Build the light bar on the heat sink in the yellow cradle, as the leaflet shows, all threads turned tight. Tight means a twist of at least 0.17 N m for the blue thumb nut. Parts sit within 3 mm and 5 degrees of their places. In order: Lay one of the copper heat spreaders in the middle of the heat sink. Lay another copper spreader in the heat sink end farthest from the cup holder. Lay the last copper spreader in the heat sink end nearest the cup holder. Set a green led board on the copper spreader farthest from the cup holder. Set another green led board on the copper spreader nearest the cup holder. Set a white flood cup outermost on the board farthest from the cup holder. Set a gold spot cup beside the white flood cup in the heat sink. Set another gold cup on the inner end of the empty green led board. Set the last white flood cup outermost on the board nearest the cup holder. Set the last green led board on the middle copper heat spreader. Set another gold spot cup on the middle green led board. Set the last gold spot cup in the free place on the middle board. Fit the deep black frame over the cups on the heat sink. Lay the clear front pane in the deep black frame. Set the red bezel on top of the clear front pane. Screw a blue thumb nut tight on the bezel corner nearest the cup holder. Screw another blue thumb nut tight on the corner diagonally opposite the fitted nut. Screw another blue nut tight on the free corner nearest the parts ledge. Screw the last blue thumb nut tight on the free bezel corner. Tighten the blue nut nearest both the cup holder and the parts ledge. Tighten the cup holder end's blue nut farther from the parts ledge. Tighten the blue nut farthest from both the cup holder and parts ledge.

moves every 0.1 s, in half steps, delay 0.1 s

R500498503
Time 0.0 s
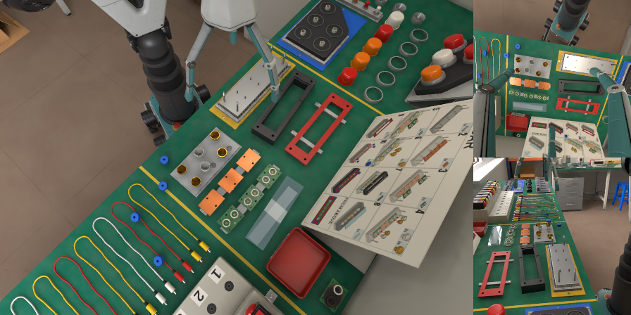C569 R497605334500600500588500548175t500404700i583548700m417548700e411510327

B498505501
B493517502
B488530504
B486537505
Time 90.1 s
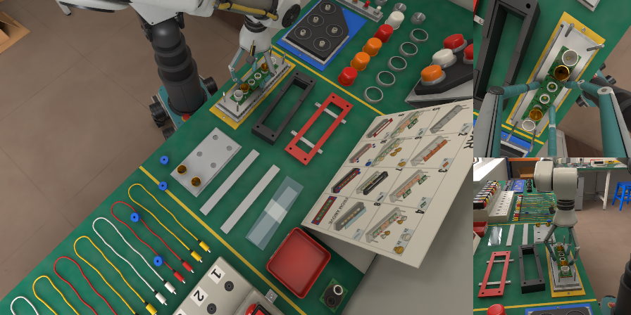C569 R511666381500600500424500564060t500464699i532519699m469519700e458545329

hold
Rt500501500
hold
Rt500499500i501500500m500501500
Rt500499500i501501500m499501500
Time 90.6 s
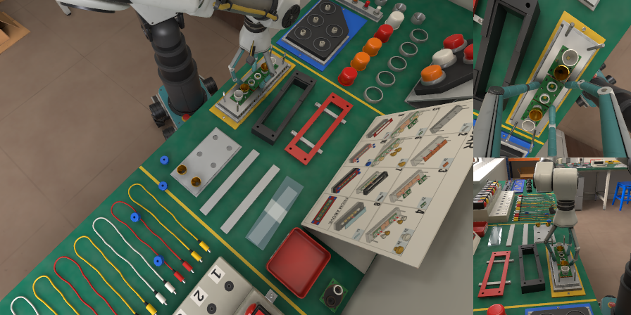C569 R511666381500600500424500564060t500464699i532519699m468519700e457545329

Rt500498500i502501500m498501500
Rt500497500i503502500m497502500
Rt500497500m496502500
Rm496502500
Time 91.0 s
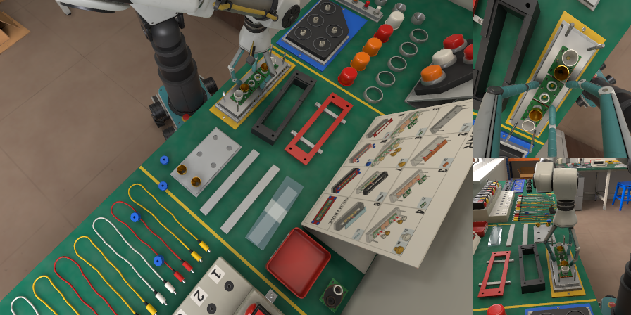C569 R511666380500600500424500564067t500460699i535521699m466520699e457545329

Rt500499500
Rm497502500
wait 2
R500482503m501499500
R501462501t500503500i498498500m502498500
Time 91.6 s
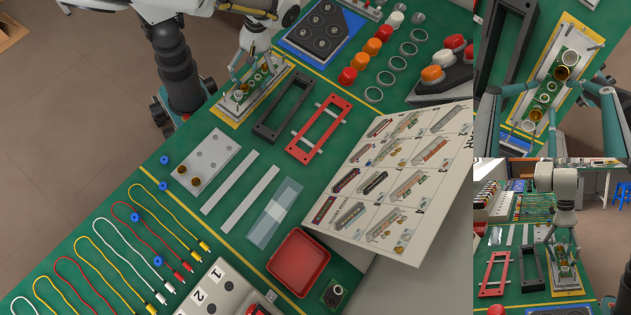C569 R511666381500600500423500564070t500460699i535521699m463522699e457545329

R497430497t500508500i493495500m507496500
R488414486500498500500t500512500i490494500m510494500
R468424458500492500500t500510500i490494500m510494500
R448448427500484500500t500505500i496498500m504498500
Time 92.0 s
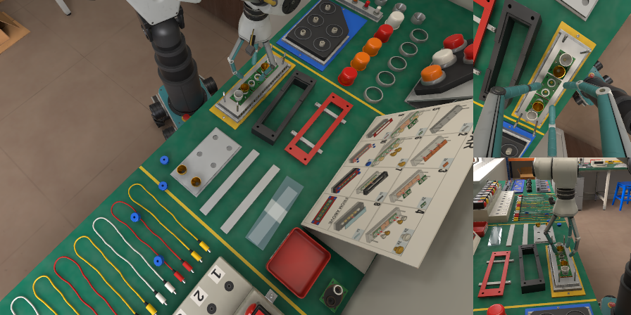C569 R508653376501600500422501563045t500472699i525514699m473515699e450539326

R432474404500480500500t500502500i497498500m504498500
R425490394500478500500t500501500m502499500e383506437
R422496391499476501500
R422498391499476501500
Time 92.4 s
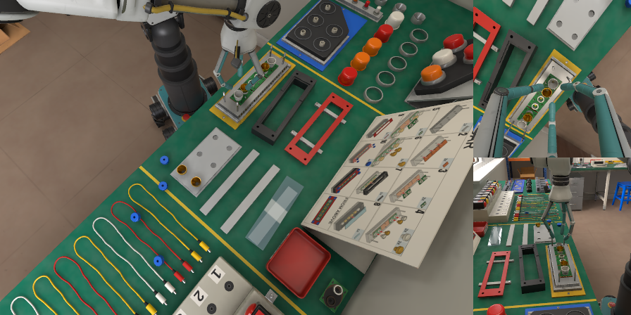C569 R498651361501600500415501553042t500473699i523513699m475514699e430539316

R423498392499478501500m501499500
R425500391499478501500
R423500392499478501500
R423498392499478501500e379530478
